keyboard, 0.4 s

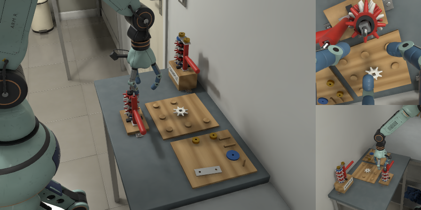R -56 627 929, 1 100 -1, 54 0 84, 56, tips 0 -36 147, 31 18 147, -31 18 147. Base. Camera 771, 0 61 79, 100 0 0

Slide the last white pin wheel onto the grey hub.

> d86 f39 w7
